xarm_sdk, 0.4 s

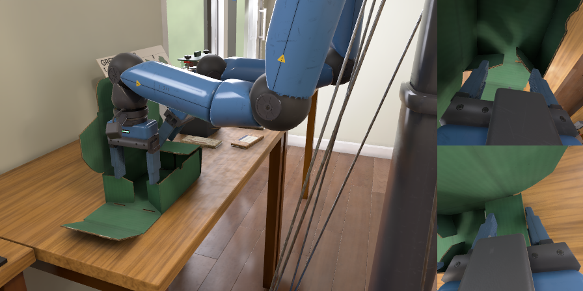R 479 -63 99, 58 3 -81, -5 -100 -7, 53. L 458 126 82, 0 -1 -100, -100 4 0, 75. Base. Camera 60 785 439, 28 -89 -36, -95 -30 0
right.set_servo_cartesian([479.2, -62.8, 98.7, -175.0, -35.2, -5.9])
right.set_gripper_position(480)
left.set_servo_cartesian([457.6, 126.4, 81.7, -179.9, -0.4, -92.4])
left.set_gripper_position(677)
base.move(0.0, 0.0, 0.0)

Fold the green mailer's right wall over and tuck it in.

right.set_servo_cartesian([481.3, -63.7, 98.6, -177.5, -34.8, -4.4])
right.set_gripper_position(652)
left.set_servo_cartesian([456.9, 130.1, 69.5, -180.0, -0.1, -92.7])
left.set_gripper_position(683)
base.move(-0.1, 0.0, 0.0)
